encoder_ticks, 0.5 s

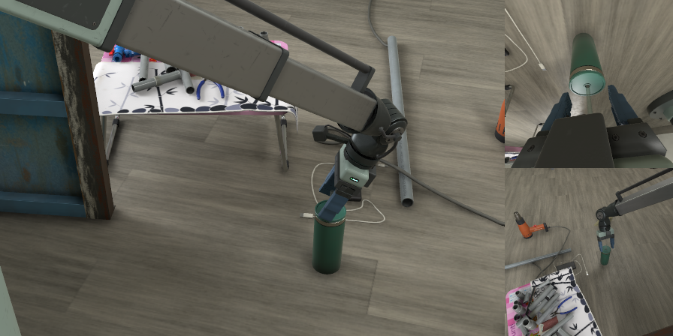R joints -42 53 268 262 19 -71 38, 573 553 179, -41 4 -91, -8 -100 0, 67. Camera 436 -572 1141, -1 79 -62, 100 1 0
1574,2649,268,262,2260,1237,2475,67

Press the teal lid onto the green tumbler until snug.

1574,2649,268,262,2260,1237,2475,57
